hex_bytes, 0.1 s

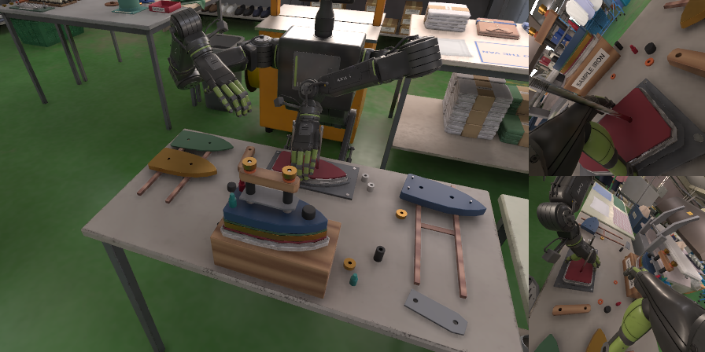R -104 445 842, 3 100 2, 72 -1 -69, 96, tips 15 -37 107, 21 129 107, 4 130 109, -13 128 106, -32 119 90. L 117 639 819, 13 99 -7, 34 2 94, 96, tips 15 17 120, 21 -110 122, 4 -111 123, -13 -112 119, -28 -108 100. Base. Camera 667, 0 64 77, 100 0 0

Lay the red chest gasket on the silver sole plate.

7FA7FA8038008008000007FF8358288017B18428037B383E8007988608087C08527F77FD7F3800800800000800800800800800800800800800800800800800800800800800800
